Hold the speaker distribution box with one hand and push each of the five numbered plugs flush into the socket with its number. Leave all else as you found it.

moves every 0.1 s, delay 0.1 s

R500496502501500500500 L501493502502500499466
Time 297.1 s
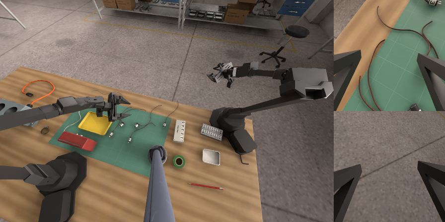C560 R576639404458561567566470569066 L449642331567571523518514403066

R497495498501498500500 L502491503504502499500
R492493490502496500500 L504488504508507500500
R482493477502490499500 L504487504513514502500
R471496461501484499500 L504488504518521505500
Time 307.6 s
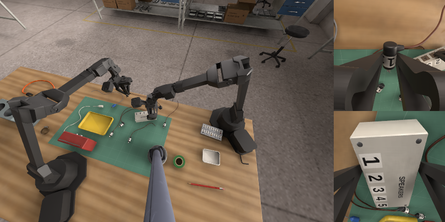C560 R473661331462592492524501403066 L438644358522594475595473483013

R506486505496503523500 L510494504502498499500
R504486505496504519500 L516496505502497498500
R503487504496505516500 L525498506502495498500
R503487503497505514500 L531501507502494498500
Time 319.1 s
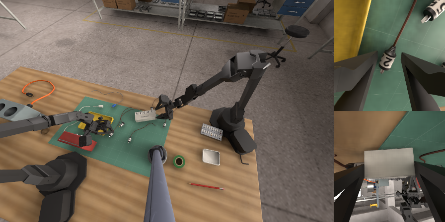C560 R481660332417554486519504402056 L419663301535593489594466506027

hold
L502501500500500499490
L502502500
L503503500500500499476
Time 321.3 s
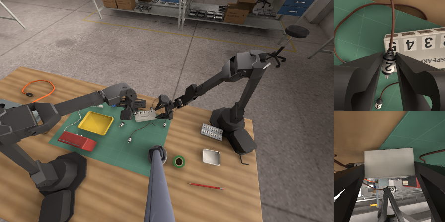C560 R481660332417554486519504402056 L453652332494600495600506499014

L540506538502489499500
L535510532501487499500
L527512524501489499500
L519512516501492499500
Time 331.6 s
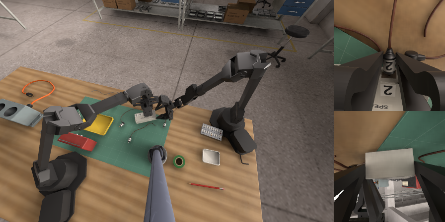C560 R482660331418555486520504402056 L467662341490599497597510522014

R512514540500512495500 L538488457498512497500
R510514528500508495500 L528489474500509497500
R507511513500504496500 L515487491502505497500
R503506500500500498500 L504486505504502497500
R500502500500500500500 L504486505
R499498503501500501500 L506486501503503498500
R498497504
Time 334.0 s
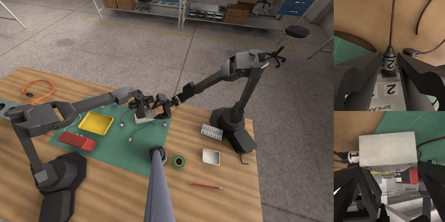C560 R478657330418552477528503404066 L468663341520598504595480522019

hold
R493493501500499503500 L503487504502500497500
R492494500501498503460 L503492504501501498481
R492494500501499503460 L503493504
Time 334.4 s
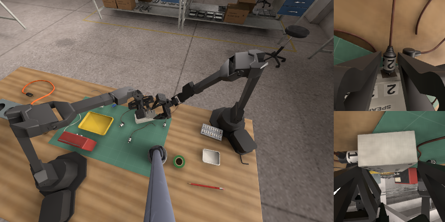C560 R477657330418552477529503404064 L468663341521598504595479522019

R493494501501499503460
R493493500500499502490
R494494500500499502490
R495495501500500502490
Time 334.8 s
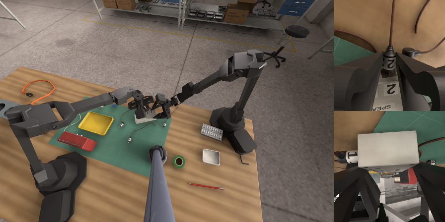C560 R477657330418552476530503405056 L468663341521598504595479522014

R497496502501501501500
hold
hold
hold
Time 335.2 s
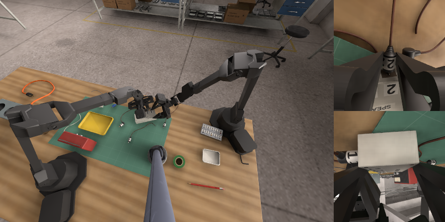C560 R477657330418552477529503404055 L468663341521598504595479522014

hold
R504506519501505498500 L515490486500502498500
R509514536501510495500 L525488468499505499500
R511514547501513494500 L534488453498507499500
R511514556501516494500 L541488441497509500500
R511513558 L543488439
R511513558501516495500 L544487440497512500500
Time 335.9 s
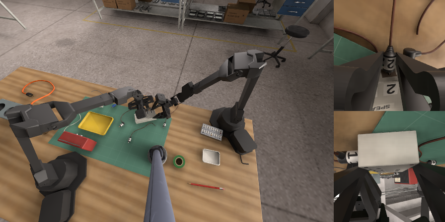C560 R477657330418553477529503404055 L467663341520598504595480525014

L543487443
L543488444
L542493443497512499500
L542498442496512500500
L541499442
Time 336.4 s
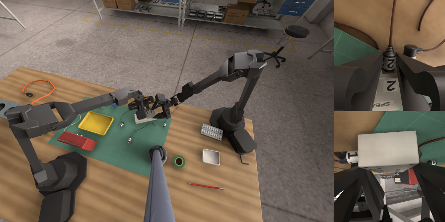C560 R477657330418553477529503404055 L467663340518598504595482526014

R511513556501515495500 L540498445
R510514543501512495500 L532494460498509499500
R509514528501507495500 L522489478500506498500
R506510511501503497500 L510487495502502498500
R502505498501499499500 L500485509504500498500
R500501498500499500500
R498497500500499501500 L502486505
R498496501 L502486504
R498496501501500502500
hold
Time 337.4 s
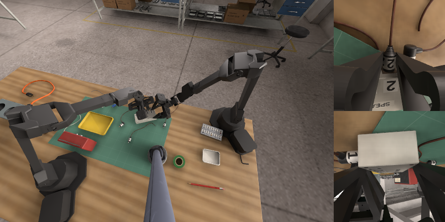C560 R477657330418553477529503404055 L468663340517598505595482526014

hold
L503489503502500498500
hold
hold
hold
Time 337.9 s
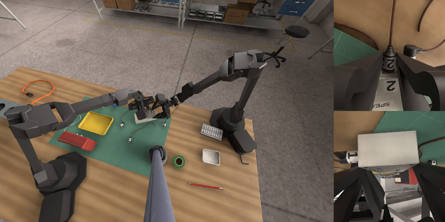C560 R477657330418552477529503404055 L468663340517598505595482526014

L503490503502500498510
L503490503502500498505
L503489503
L503484503
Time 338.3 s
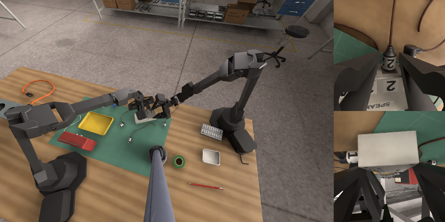C560 R477657330418552477529503404055 L468663340517598505595482526019

R498496501500499501511 L503478504503500497500
R498492501500499502500 L502473504
R498488501 L500467504504501496513
R497486502501500503500 L489461500504506498500
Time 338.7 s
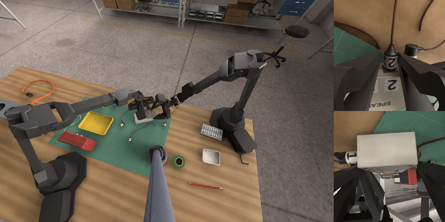C560 R477657330418553476530503405066 L467662340517598504595483526019

R496485502 L475459493503513501500
R492487502502500502500 L456463483501523506500
R487491500 L441469474499532509500
R480491498501500501500 L432477464496540511500
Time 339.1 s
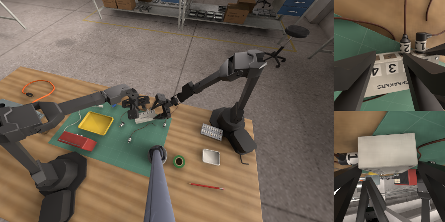C560 R477657330419554477529503404066 L459655336513599502599487508032

R475493495502499501500 L430486457492543511500
R472495494502499499500 L438496456491538510500
R471495493 L449503460491531508500
R474495494502500500500 L466504472494520504500
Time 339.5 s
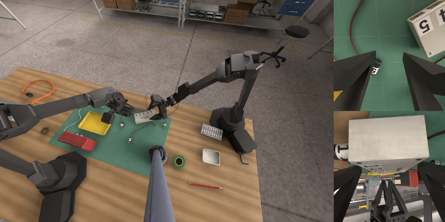C560 R471657329420555477530503405066 L437654323498599489593498462032

R480496496 L481502484498511501500
R486496498501499501500
L498494500
hold
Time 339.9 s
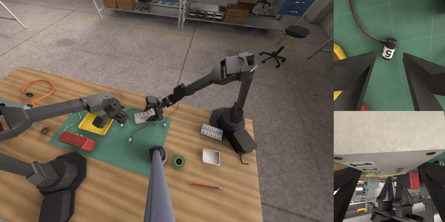C560 R466658327421557477531504405066 L431658316492598484587499450032

R494493501501500502500
hold
hold
R495486500500501504500 L499498501502500498497
R496482500500501506460 L498505499500500499500
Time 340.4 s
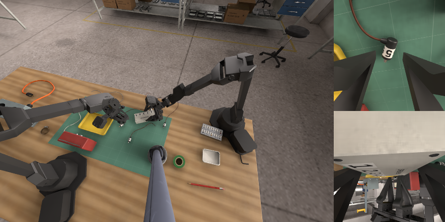C560 R466658327421557477530504405066 L431658316492598484587499450032

R496481500500501506460 L497510498
R498483499499500505460 L497513497
R498487500500500503460 L498514498
R498492501500500501490 L501511500501500499500
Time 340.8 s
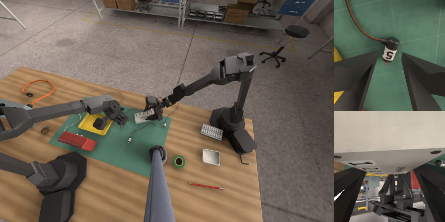C560 R466658327420555478530505405056 L430662315492598484587499450029

R498493501500500501490 L502507501
R498493502500501501490 L502504501500500499500
L501502500
hold
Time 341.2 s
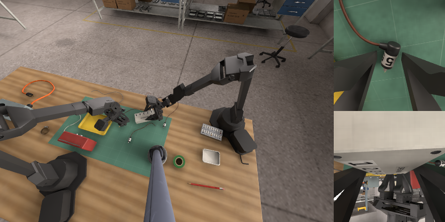C560 R466658327420556478530505405056 L430664315493598484587498450029

hold
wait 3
L501499500501500499471
hold
hold
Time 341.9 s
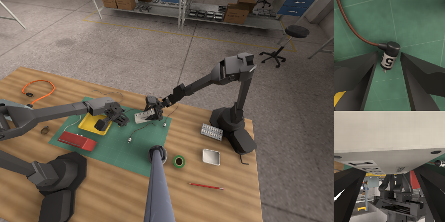C560 R466658327420556478530505405056 L430665315493598484587498450017

hold
L501497501
hold
L502492502
L503484504502499498500
L505475507503497497500
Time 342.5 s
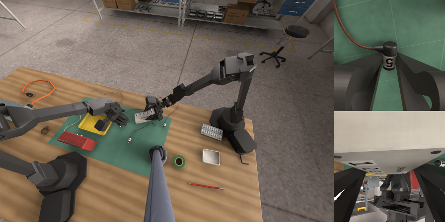C560 R466658327420556478530505405056 L430665315493598484587498450013

L509468513504493496500
L513467521504487496500
L516474529503481498500
L519480535503475498500
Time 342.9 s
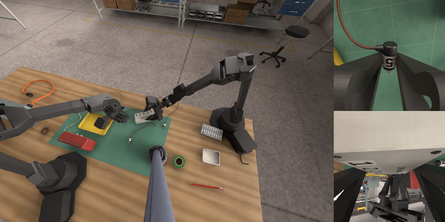C560 R466658327420556478530505405056 L432659317495599484590498457013

L522487537502472499500
L525490538501471499500
L528492538500470499500
L530495535500471499500
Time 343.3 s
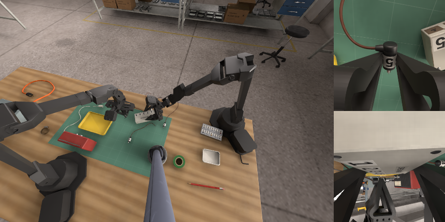C560 R466658327420556478530505405056 L438656328499599484599499488013

L531499532499472499500
L529502526499477499500
L524505520500482499500
L517507512500489499500
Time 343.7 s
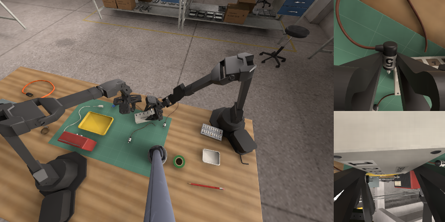C560 R466658327420556478530505405056 L447658337504598483598500518013

L510509504500494500500
L507509499
L506506499
L505503499
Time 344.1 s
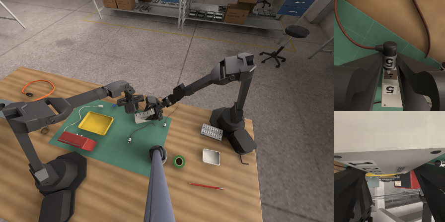C560 R466658327420556478530505405056 L449662339504598482597501526013

L503501499
hold
hold
hold
L504491499502500498500
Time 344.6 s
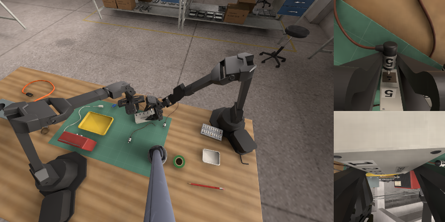C560 R466658327420556478530505405056 L449663338504598483597501526013

R498493502500500501500 L506486498503501497500
L507485497
R499494502 L509484496504502496500
R500496505501501501500 L509483496504502496500
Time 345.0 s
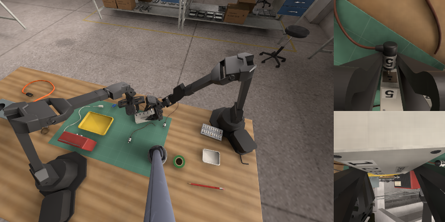C560 R466658327420556477530505405056 L450664337504598482597501525013

R501499509501502500500 L510483496503502496500
R502502513501503499500 L510482496
R504505516501504498500 L511480495502502497500
R504505517 L511478495
hold
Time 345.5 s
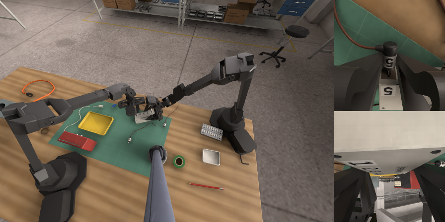C560 R466658327420556477530505405056 L450663337504598483597500524013

R503504515 L510483496502502497500
R503503514501504499500 L509488496502502498500
R503502513 L509489496
L509490496501502498500
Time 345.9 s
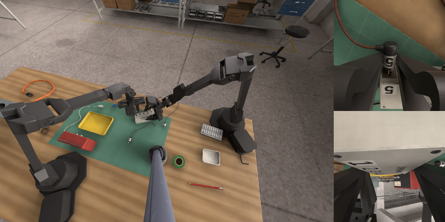C560 R466658327420556478530505405056 L450663336504598483597500524013

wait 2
R501498508500502500500 L509489497502501498500
R500494504500501501500 L510489498504501499500
R499493503500500501500 L510489497
L511489497
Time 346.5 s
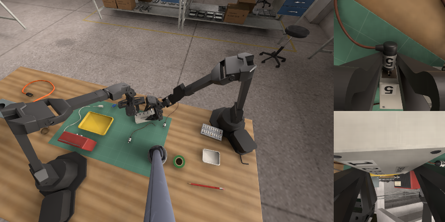C560 R466658327420556478530505405056 L450663336503599483597501525013

R500496506501501501500
R501499509501502500500 L509489496
R502502513501503499500 L508493494501502499500
R503504515501504498500 L507496493
L507494494
R502503513501503499500 L507490496502502499500
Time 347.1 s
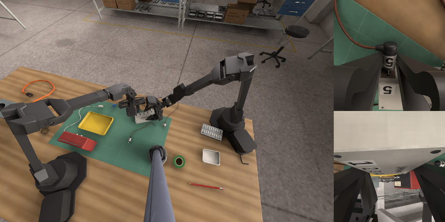C560 R466658327420556478530505405056 L451663336503599484597501525013

R502502513
L507489496
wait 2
R506509528501507497500 L515489485500503499500
R509515543501511495500 L523489474499505499500
R510515553501514495500 L531488461498508500500
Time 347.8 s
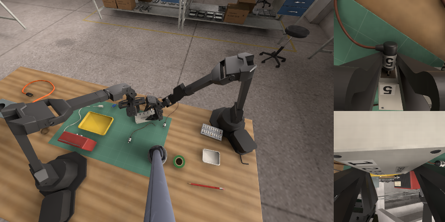C560 R466658327420556478530505405056 L450663336502599484597502525013

R511515560501516494500 L538487452497510501500
R511515562 L539487450
L539487450497511500500
R511514563501516495500 L539492451497512500500
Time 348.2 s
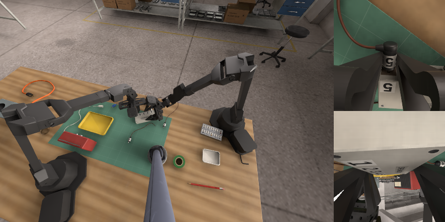C560 R466658327421557478530504405056 L450663335499599484596505527013

R511514563 L538496451496513500500
L538497451
R511514561 L537497453495512499500
R510515549502512496500 L530494466497510499500
R508516535502508496500 L521490481500507498500
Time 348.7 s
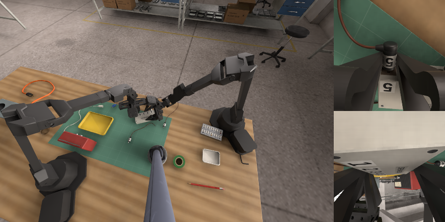C560 R466658327421557478530504405056 L450663335499599485596506527013

R505511516501503498500 L512488495502504498500
R503505500501498499500 L504487506504502498500
R500500500501498501500
R499496503501499502500 L506487503
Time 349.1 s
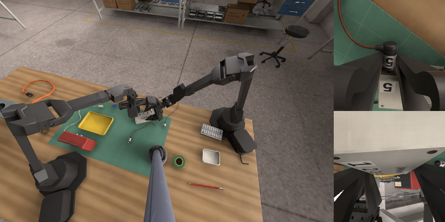C560 R466658327420556478530504405056 L450663335498599485596506527013

R498495504501500502500 L506487502503502498500
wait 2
R504505526501506498500 L515487488501503498500
R510513545501512495500 L524487474499505498500
R512514555501514495500 L532487460498507499500
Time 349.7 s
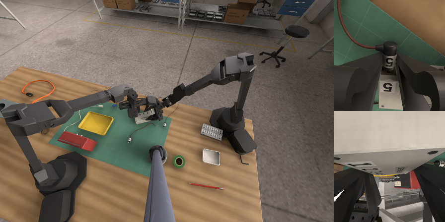C560 R466658327420556477530504405056 L450663335498599485596506527013

R512514561501516495500 L540487448496509499500
R512514562 L542487446496510500500
L542487446
hold
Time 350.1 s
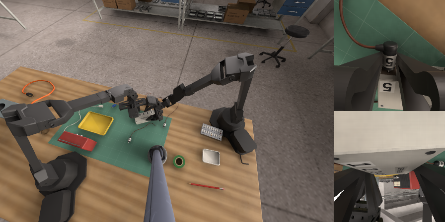C560 R466658327420556477531505405056 L450663334496599485595509530013

L542489451
L541493453497512497500
L540497452496512498500
L540498452
R512514562501516495500 L538497454
R511514552501513495500 L530494469499509498500
R509513539501510495500 L520491485501506497500
R506509518501504497500 L510489500504503497500
R503504501500500499500 L502488511505501498500
R500499501500500500500
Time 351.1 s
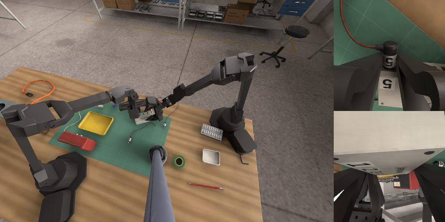C560 R466658327421556477530505405056 L450663333495599484595510529013

R499495504500501501500 L503488508
R498494505 L504488507
R498494505500501502500
L504488507504500497500
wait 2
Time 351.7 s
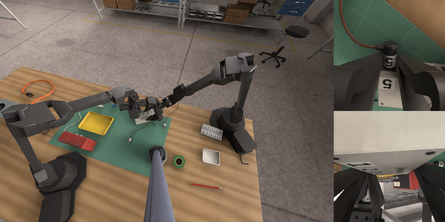C560 R466658327420556477531505405056 L450663333494599485595510528013

hold
L504488506504500497510
L504488505503500497505
hold
L503488504
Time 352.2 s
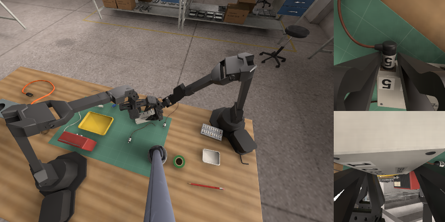C560 R466658327420556478530505405056 L451663333495599486595509529018

hold
L503487503502500498500
L502482503
L503473503
L503464498504502496513
L503457486505506492500
L501453468506512488500
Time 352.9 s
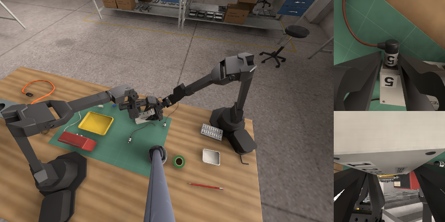C560 R466658327420556477531505405056 L450661333494599485595510528019

L497459447507518485500
L496470429508524483500
L494484420509526483500
L492499423508525485500
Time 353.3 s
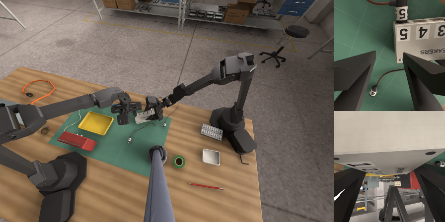C560 R466658328420556478530505405056 L448651316506599491600495508032

L492512433506521489500
L494516451504516492500
L498512472
L501505487502504495500
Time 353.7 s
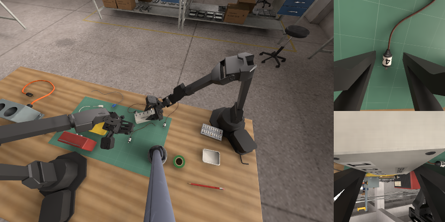C560 R466658328420556478530505405056 L445655297514599493598486485032

L503498496502501496500
hold
hold
hold
